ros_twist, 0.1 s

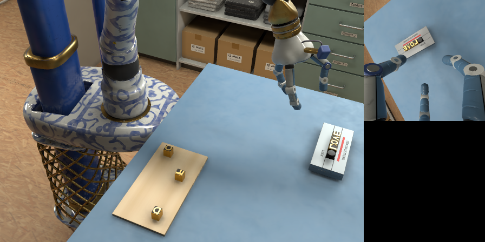R 571 -123 1046, 39 -10 -92, -87 -36 -33, 78, tips 0 -47 147, 40 24 147, -40 24 147. Base. Camera 504 -904 1604, -20 72 -66, 96 27 0

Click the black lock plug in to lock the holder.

twist: {linear: {x: -0.004, y: 0.001, z: 0.008}, angular: {x: 0.00, y: 0.00, z: 0.00}}
gripper: {position: 0.083}
thumb: {thumb_x: 0.000, thumb_y: 0.010, thumb_z: -0.002}
index: {index_x: 0.000, index_y: 0.000, index_z: 0.000}
middle: {middle_x: 0.000, middle_y: 0.000, middle_z: 0.000}
cmd_vel: {linear: {x: 0.000, y: 0.000}, angular: {z: 0.00}}
